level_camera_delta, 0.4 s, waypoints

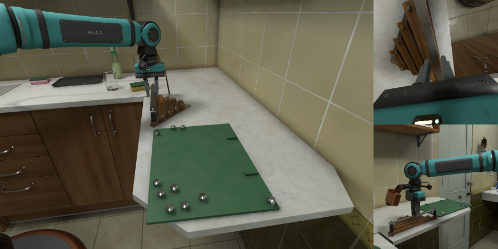R -149 288 782, -1 100 1, -99 -1 -14, 26. Camera 1270, -1 49 87, 100 3 0

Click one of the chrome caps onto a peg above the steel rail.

R520470462500485500500
